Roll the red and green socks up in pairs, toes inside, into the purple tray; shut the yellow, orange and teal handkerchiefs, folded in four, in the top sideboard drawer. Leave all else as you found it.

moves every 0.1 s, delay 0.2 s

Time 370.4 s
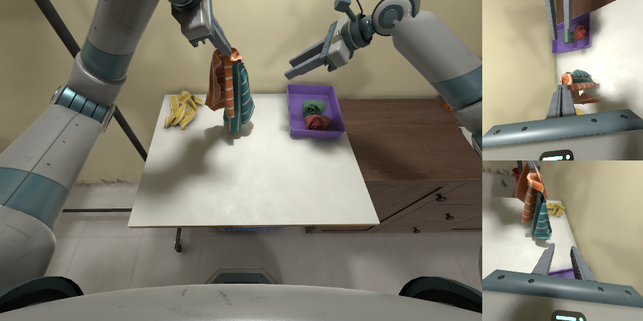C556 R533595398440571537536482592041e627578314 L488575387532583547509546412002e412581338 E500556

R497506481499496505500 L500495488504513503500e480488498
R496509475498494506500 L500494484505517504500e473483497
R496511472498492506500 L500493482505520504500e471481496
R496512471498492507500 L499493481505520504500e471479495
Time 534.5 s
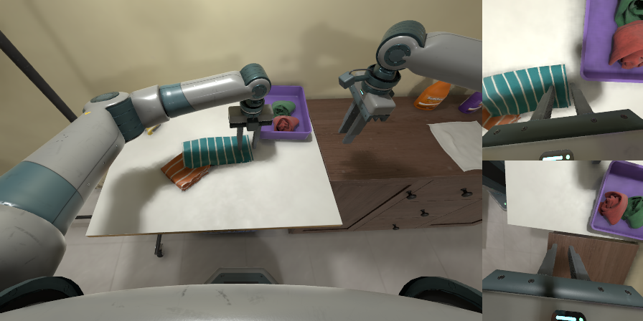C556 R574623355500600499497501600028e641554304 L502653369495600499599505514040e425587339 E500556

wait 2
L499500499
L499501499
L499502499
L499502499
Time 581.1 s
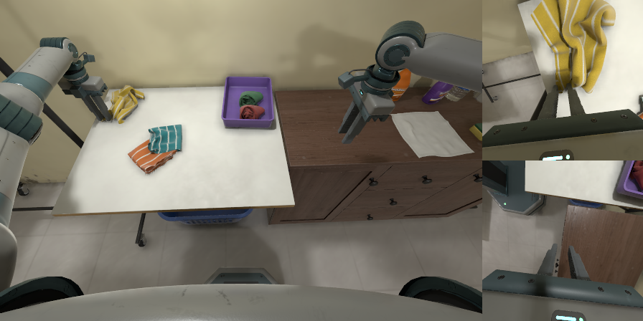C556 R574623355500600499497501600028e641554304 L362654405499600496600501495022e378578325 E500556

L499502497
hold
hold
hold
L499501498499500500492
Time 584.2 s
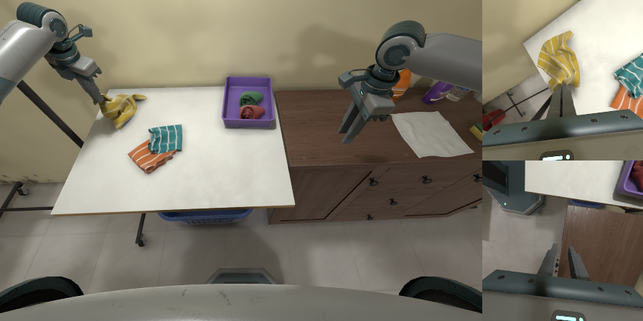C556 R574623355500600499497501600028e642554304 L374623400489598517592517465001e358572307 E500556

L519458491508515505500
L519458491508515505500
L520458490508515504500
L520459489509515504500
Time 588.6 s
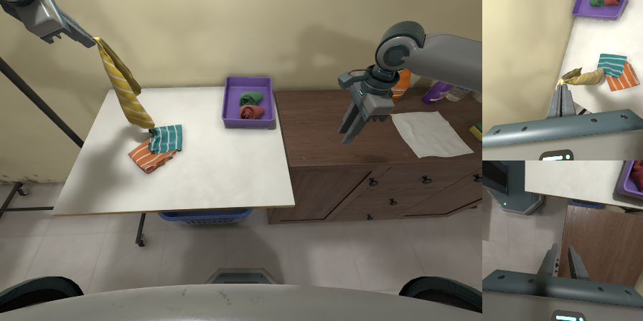C556 R574623355500600499497501600028e642555304 L403569388495580560544555430001e349556300 E500556

hold
hold
hold
hold
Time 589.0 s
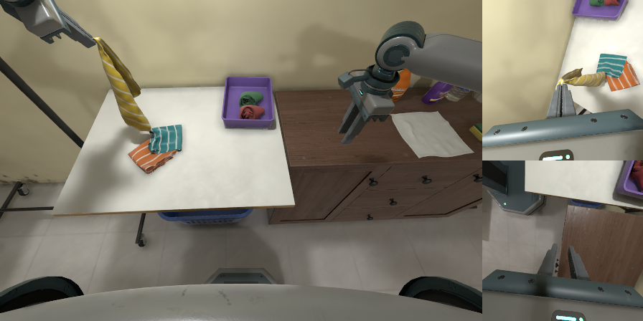C556 R574623355500600499497501600028e642555304 L403569388495580560544555430001e349556300 E500556

hold
hold
hold
hold
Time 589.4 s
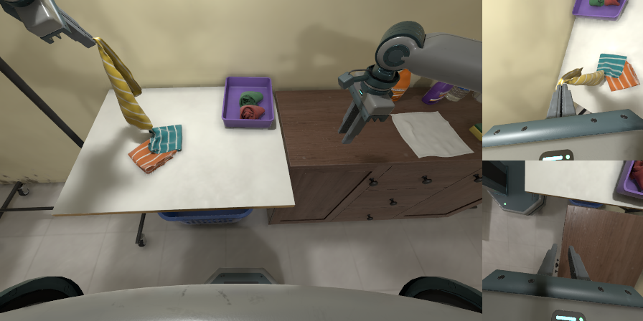C556 R574623355500600499497501600028e642555304 L403569388495580560544555430001e349556300 E500556

hold
hold
hold
hold
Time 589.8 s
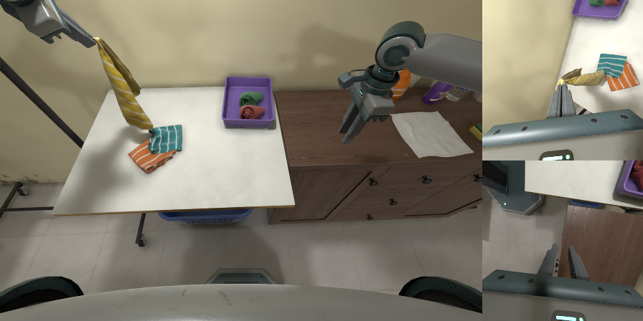C556 R574623355500600499497501600028e642555304 L403569388495580560544555430001e349556300 E500556

hold
hold
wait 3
R495498500500500502500 L502493498501501500500
R490496500500500504500 L504486497502502500500
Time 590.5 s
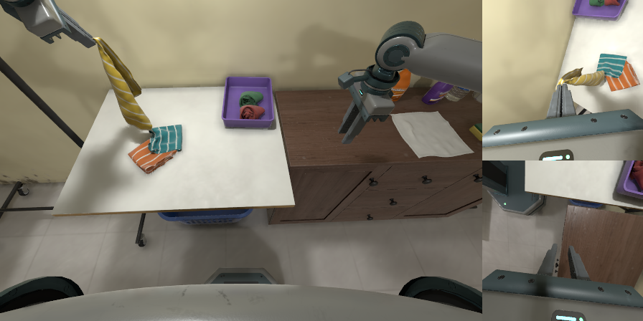C556 R574623355500600499497501600028e642555304 L403569388495580560544555430001e349556300 E500556

R483494501500501508500 L509476496504504501500
R477493502500501510505 L513471495505506501500
R474492503500501512500 L520471492506507502500
R472491503500501512503 L525476490506508502500
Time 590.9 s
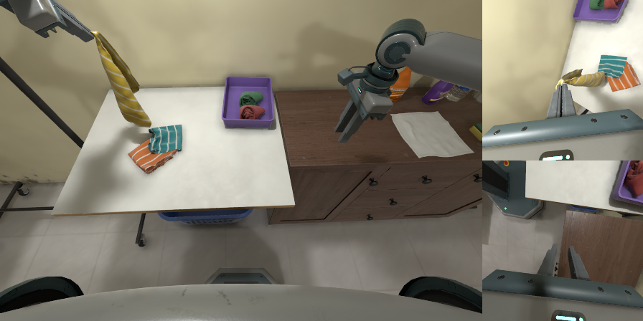C556 R569622356493600499498501600028e642555305 L406563387497578563541558430001e350554301 E500556

R472491503500501513500 L530484488506508503500e507492509
R471491503500501513500 L533490488504507504500
R472491503501501514500 L534494487503506505500
R472492503501502514500 L535496487502505505500
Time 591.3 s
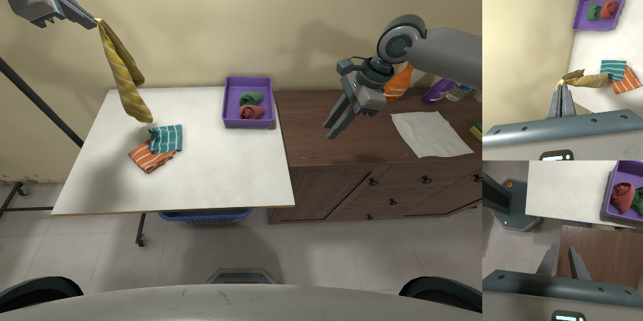C556 R559619358478598499499501600031e641557305 L415556383500573568533564431001e351551304 E500556

R472492502500502515500 L535498486502505505500
R472492502500501515503 L535498486502505504500e516490518
R472492502500501515500 L534498487502505504500e512480513
R474493502500500515504 L535498487502505504500e513476513
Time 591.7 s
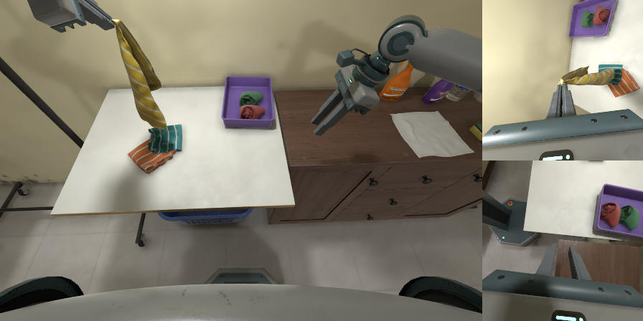C556 R549616359462592500500500600031e641560305 L427555379500571570525568431001e357549310 E500556

R475493502500500515500 L535498486502505504500e516472513
R476493502501500515505 L535499486501505504500e518476515
R477493502501501515500 L534500486500504504500e519471514
R477493502501501515500 L534502485499504504500e521473515
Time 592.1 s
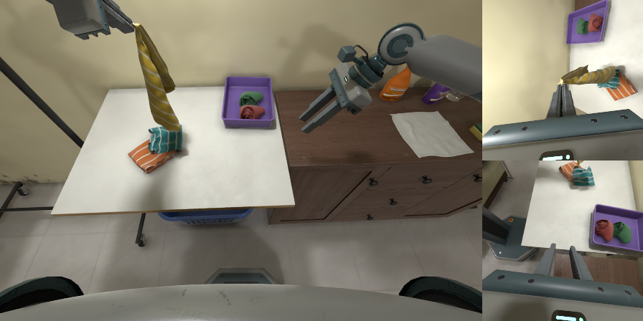C556 R540614360446584500500500600036e641563304 L440555375500569572517571432001e362540315 E500556

R477493501500500515500 L534503485499504503500e523472514
R477493501500500515500 L534505485499504503500e524476515
R478494501500500515505 L534505486499503503500e525477516
R479494501500500515503 L533507486498503503500e527475514
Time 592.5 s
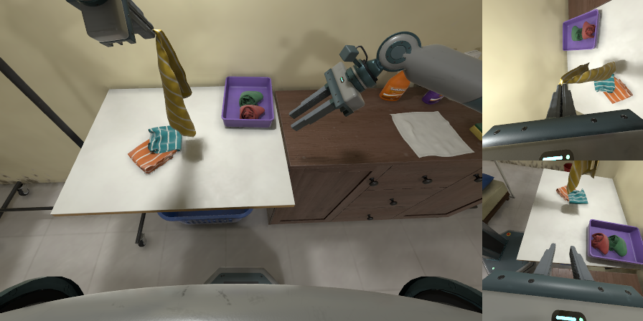C556 R531612361430572500501500600042e641568303 L453557370500570571510571430001e369530320 E500556

R480494501501500515500e498516498 L533508486498503503500e529478515
R481494501501500514500 L532508486498504503500e529479513
R484495501501500512500 L527507487e525479509
R488496500500501510500 L520505490499502502500e520484507
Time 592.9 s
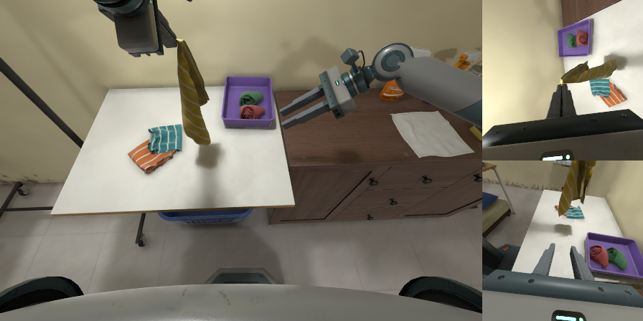C556 R524610362419559500500500600039e640573302 L465560365500571570505570429001e379521325 E500556

R492497499 L511503493e512491504
R496498499 L505500496
L501499498500501500500
L499499499
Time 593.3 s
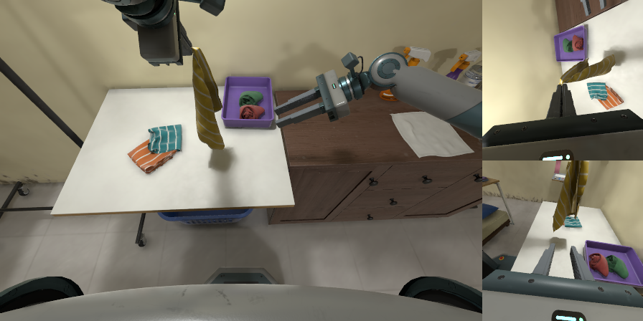C556 R522609362415553501501500600039e639576301 L469561363500572569503569428002e385516327 E500556

hold
hold
hold
hold
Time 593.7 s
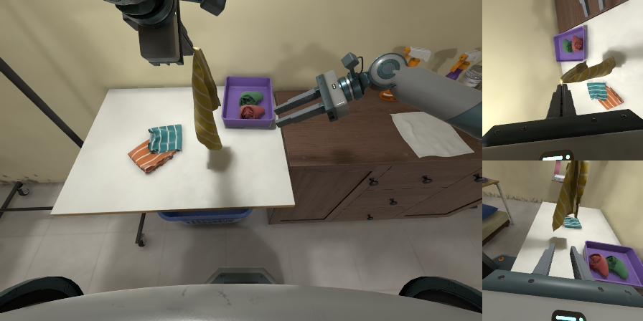C556 R522609362415553501501500600039e640577301 L469561363501572569502569428002e385516327 E500556

hold
hold
hold
hold
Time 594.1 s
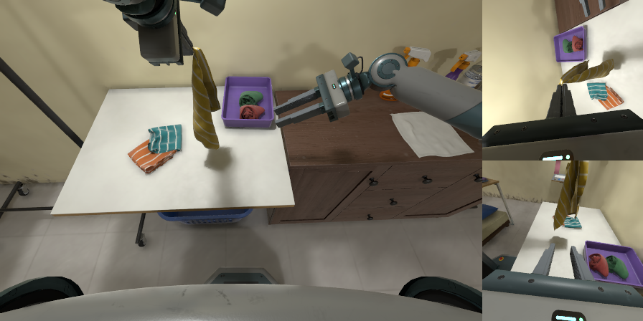C556 R522609362415553501501500600039e640577301 L469561363501572569502569428002e385516327 E500556

hold
hold
hold
hold
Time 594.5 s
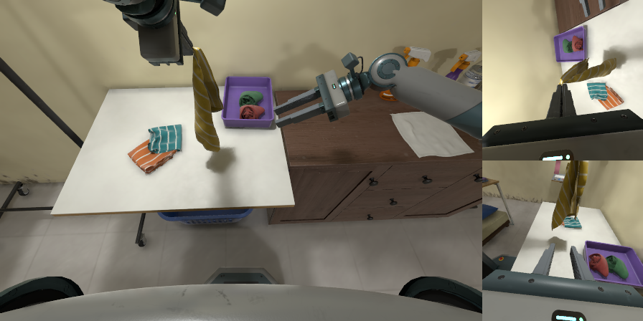C556 R522609362415553501501500600039e640576301 L469561363501572569502569428002e385516327 E500556

hold
hold
hold
hold
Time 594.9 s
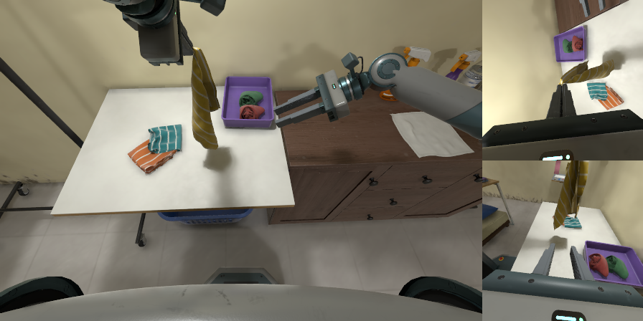C556 R522609362415553501501500600039e640576301 L469561363501572569502569428002e385516327 E500556

hold
hold
hold
hold
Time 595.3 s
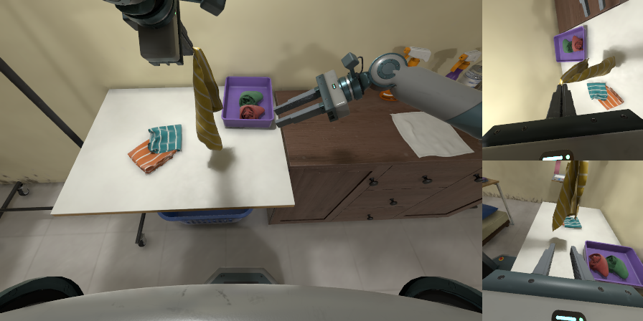C556 R522609362415553501501500600039e640576301 L469561363501572569502569428002e385516327 E500556

hold
hold
hold
hold
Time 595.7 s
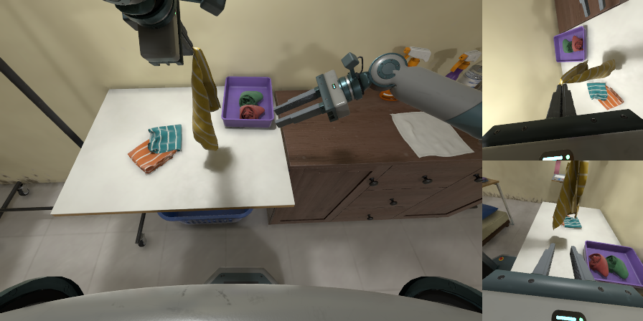C556 R522609362415553501501500600039e640576301 L469561363501572569502569428002e385516327 E500556

hold
hold
hold
hold
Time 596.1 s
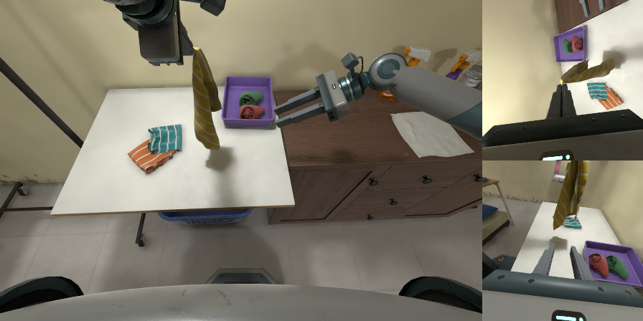C556 R522609362415553501501500600039e640576301 L469561363501572569502569428002e385516327 E500556

hold
hold
hold
hold
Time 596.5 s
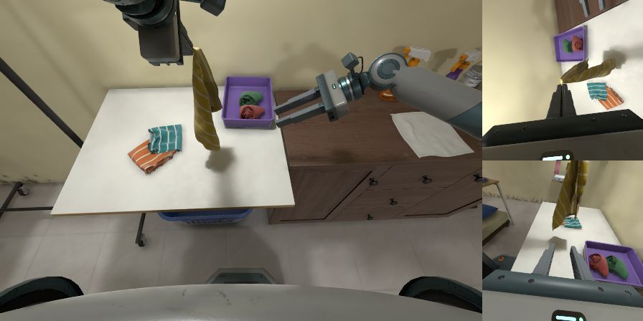C556 R522609362415553501501500600039e640576301 L469561363501572569502569428002e385516327 E500556

hold
hold
hold
hold
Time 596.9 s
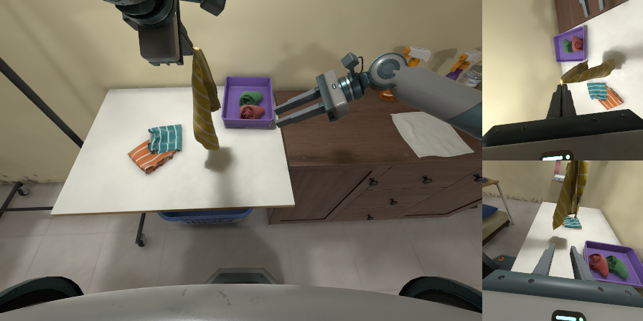C556 R522609362415553501501500600039e640576301 L469561363501572569502569428002e385516327 E500556

hold
hold
hold
hold
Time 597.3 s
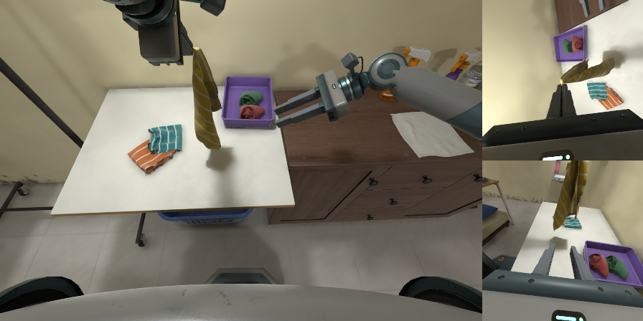C556 R522609362415553501501500600039e640576301 L469561363501572569502569428002e385516327 E500556

hold
hold
hold
hold
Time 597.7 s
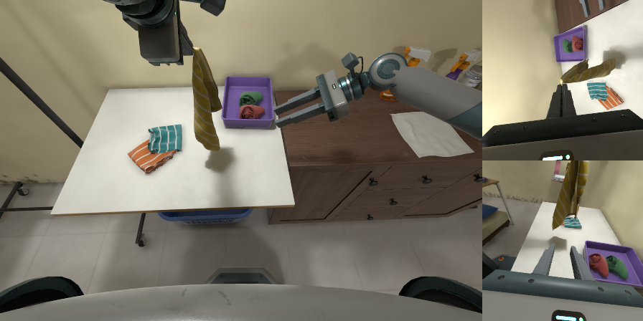C556 R522609362415553501501500600039e640576301 L469561363501572569502569428002e385516327 E500556

hold
R495494495501501501500
R490489491502504502503
R484483487504508503500
R478478484505511504494
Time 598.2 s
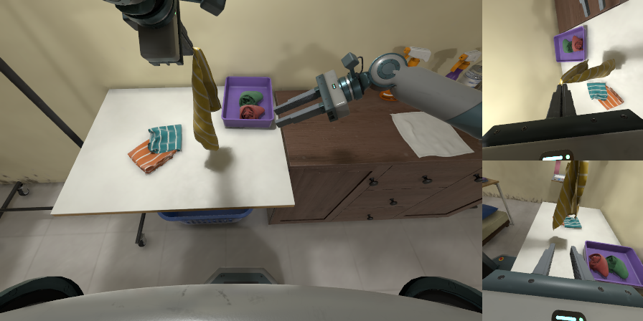C556 R521608361415552502502500600039e640576301 L469561363501572569502569428002e385516327 E500556

R473476483505513505500
R469477485506515506491
R469481489506514507500
R469485492506513507500e491516506
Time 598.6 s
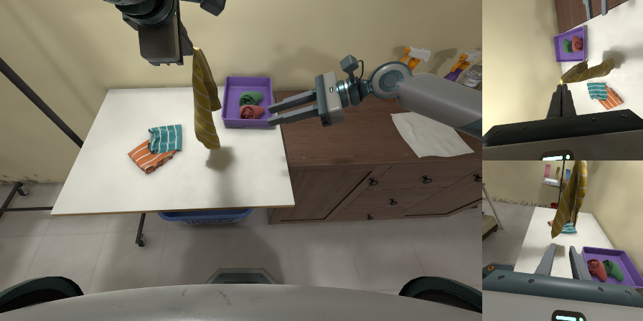C556 R514602357414548517516494599032e642573299 L469561363501572569502569428002e385516327 E500556

R470489495506513507500e483538506
R468493501506515507500e472559507
R467497506507517508495e460575505
R467502513507518508500e451581503
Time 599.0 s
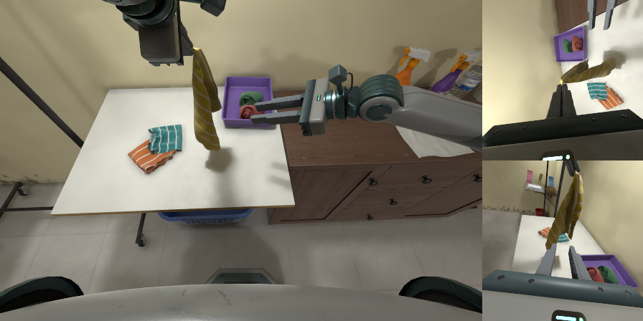C556 R503597354415540534532489594032e637583301 L469561363501572569502569428002e385517327 E500556

R469506518507518508500e446578499
R475507518506515507500e452563496
R482507514505512505500e462545495
R490505508e478526496
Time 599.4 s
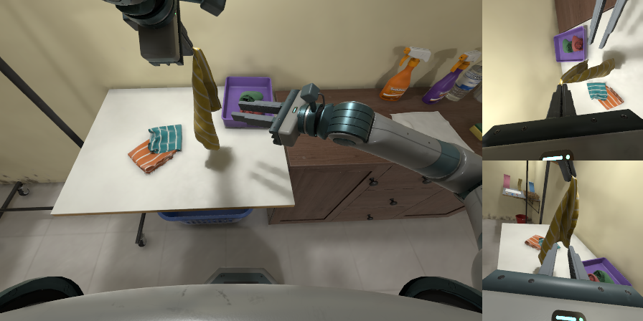C556 R492598359420529553551486585027e621609302 L469561363501572569503569428002e385517327 E500556

R496502503502504501503
hold
R500500499500500500500
R499499499500500500496
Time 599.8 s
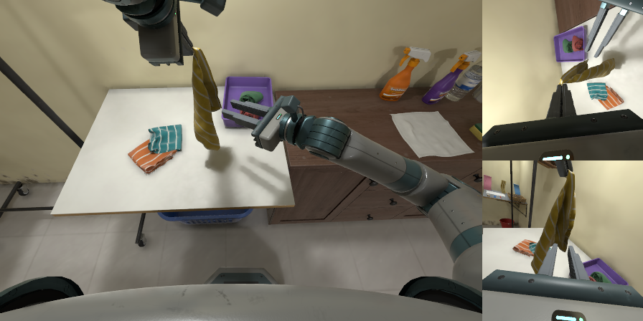C556 R488600362424525560558485580030e615616300 L469561363501572569503569428001e385517327 E500556

hold
hold
hold
hold
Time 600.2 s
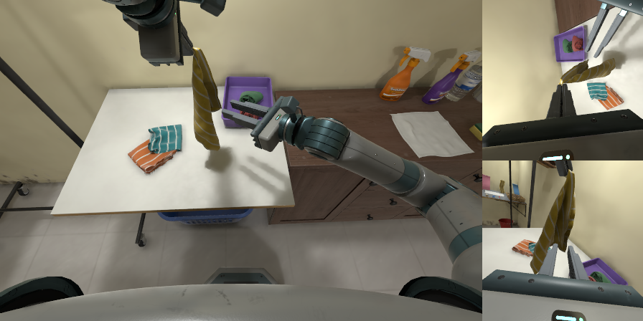C556 R488600362424525560559485580026e615616301 L469561363501572569503569428002e385517327 E500556

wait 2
R497501501500500500503
R494502504500500500497
R490503508
R486504510
R484505512
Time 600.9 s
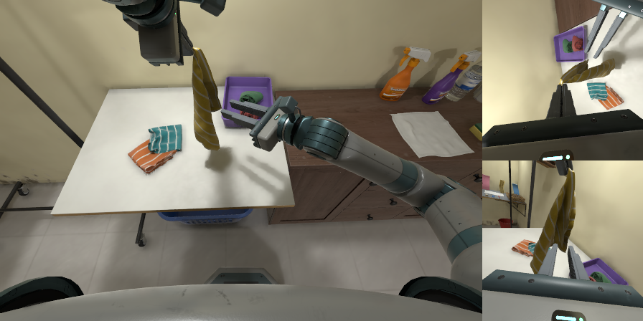C556 R487601363424525560559485580023e613616302 L469561363501572569503569428002e385517327 E500556

R484505512500500500497
R487504511
R490503508
hold
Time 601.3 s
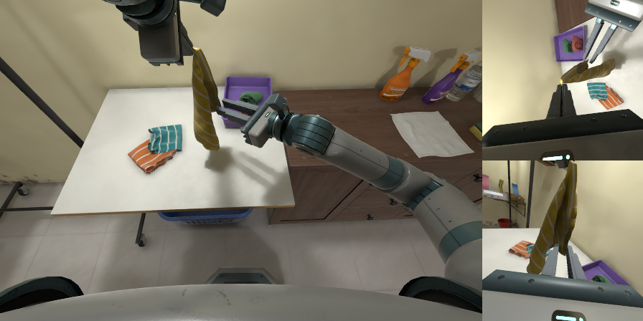C556 R482603367424525560559485580020e608618305 L469561363501572569503569428002e385517327 E500556

hold
hold
R500499499500500500490
hold
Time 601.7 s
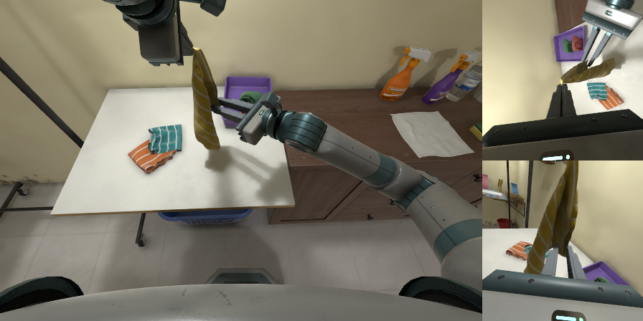C556 R480603369424525560559485580020e606618305 L469561363501572569503569428002e385517327 E500556

hold
hold
R500499499500500500495
R500499499500500500490
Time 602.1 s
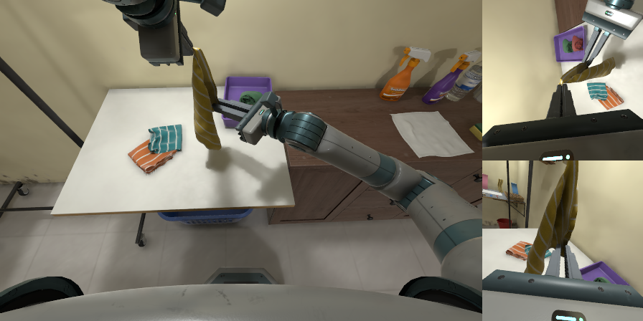C556 R480603369424525560559485580010e606618305 L469561363501572569503569428002e385517327 E500556

hold
hold
hold
hold
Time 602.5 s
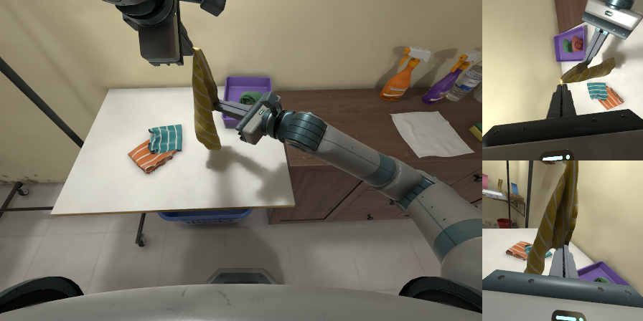C556 R480603369424525560559485580002e606618305 L469561363501572569503569428002e385517327 E500556

R501499499
hold
hold
hold
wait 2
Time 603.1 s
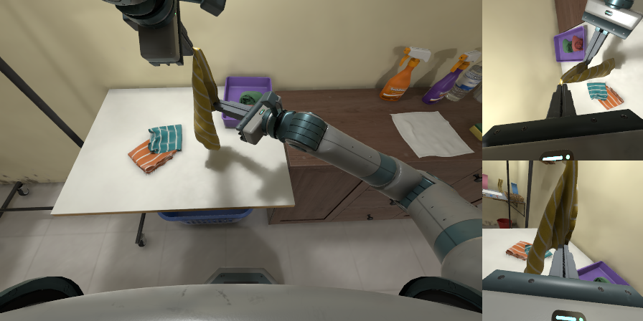C556 R480603369424525560559485580002e606618305 L469561363501572569503569428002e385517327 E500556

R504498497500499496500 L499501498
R509497494499499492500 L498503497499500500500
R516495491498498487500 L497506495498500500500
R521494489498498483500 L496507493497501501500
R524492488497497480500 L496509492496501501500
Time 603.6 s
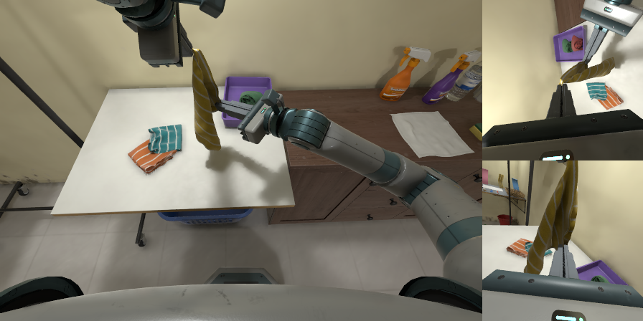C556 R483603368426531559557482580002e609613308 L468562363501573569503569427002e384517327 E500556

R524492486497497479500 L495510492496501501500
R523491486497497478500 L495511491496501501500
R522491486497497478500 L495511491496501501500
R521491487497497478500 L496511491496501501500
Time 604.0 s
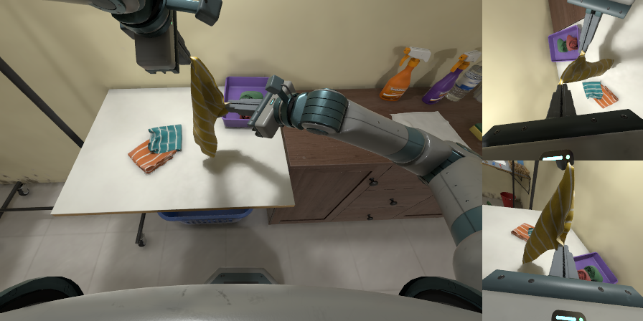C556 R491600364434550556548472583002e614597316 L467566361501576565501565424002e383519326 E500556

R520491487496497478500 L496512491496500501500
R519491486496497478500 L496512490495500501500
R518489486497497479500e490453522 L496513490494500500500
R517489486497497479500 L497513489493500500500
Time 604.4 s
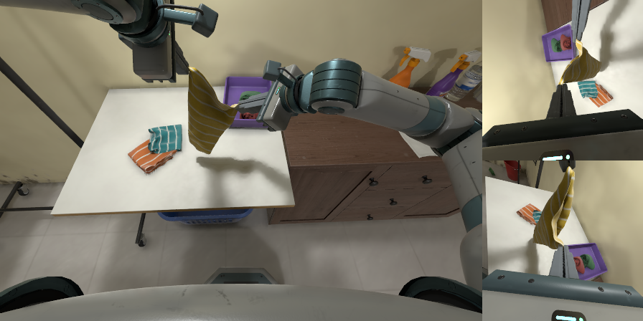C556 R498597360447567552537464585002e613581325 L465570358500579561500561421002e382521326 E500556

R517489486497497479500 L497514489492500500500
R516489486497497478500 L497514488492500500500
R516489486497497478500 L497515488492500500500
R515488486497498478500 L498515488493500500500
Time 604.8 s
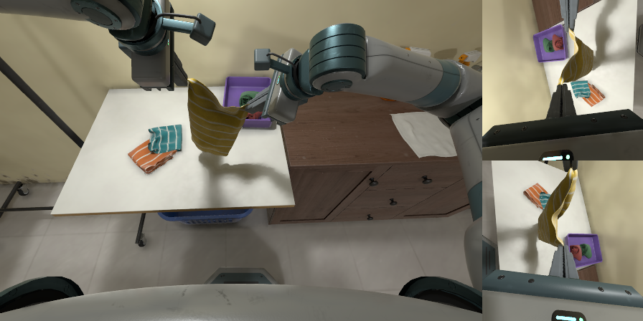C556 R504594355464580548524459588002e608566331 L464575354500584554500554416002e380523326 E500556

R514488486497498479500e476454514 L498516488493500500500e499508501
R513487485497497479500e477445511 L498516487493500500500
R513487486497497479500e478442508 L498516487493500500500
R511488488497498482500e480450505 L498514488494500500500
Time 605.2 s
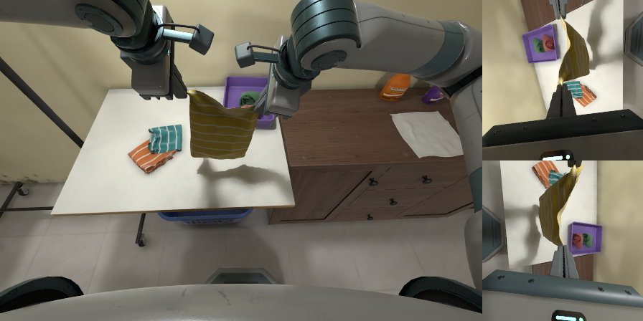C556 R509590350484588544510457590002e600550337 L463581351500588547500547412002e380526326 E500556

R508490490498499486500e482462503 L499511491495500500500
L500507494
hold
R501499498499500499500
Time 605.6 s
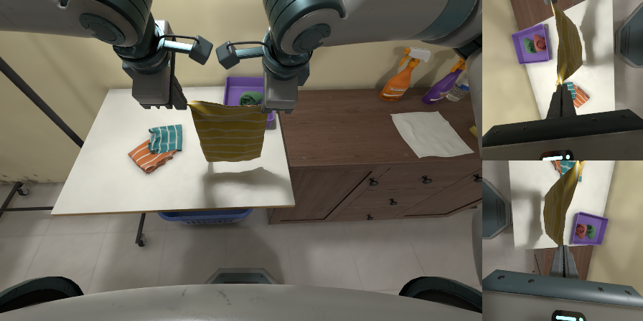C556 R512587347500591542501458591002e594535338 L463585348500591541500541409002e379528327 E500556

R501499499
hold
hold
hold
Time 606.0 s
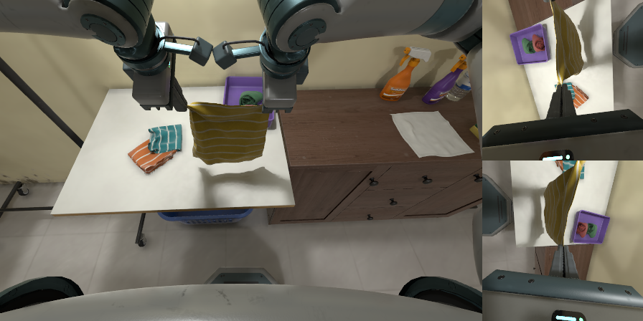C556 R512587347501591541501459591002e593534338 L463586347500591541500541409002e379528327 E500556

hold
hold
hold
hold
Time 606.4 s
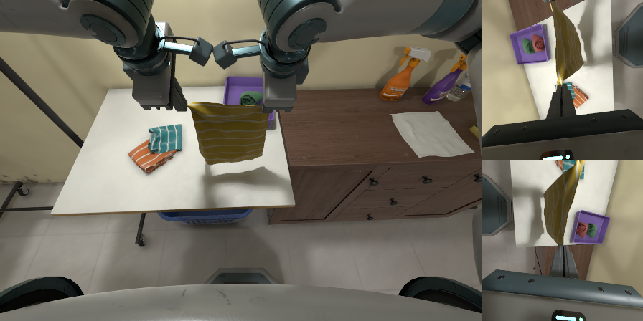C556 R512587347501591541501459591002e593534338 L463586347500591541500541409002e379528327 E500556

hold
hold
hold
hold
